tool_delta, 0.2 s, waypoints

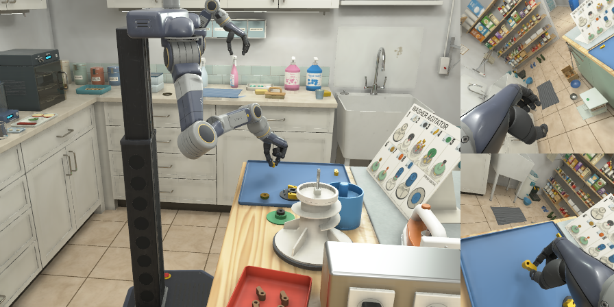R 164 578 1502, 0 100 1, 91 0 42, 0, tips 15 36 124, 16 57 125, 7 44 64, -10 41 57, -22 41 51. L 34 229 2023, 0 100 0, -100 0 -2, 40, tips 15 -19 124, 21 -74 125, 4 -75 125, -12 -75 122, -27 -77 109. Base. Camera 635, 0 34 94, 100 0 0

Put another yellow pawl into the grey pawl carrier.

R440477500500499536500t502511497i502490496m500501499r500502499l501500501 L500500500500500500501t500500500i500501500m500499500r500500500l500500500 B500500500
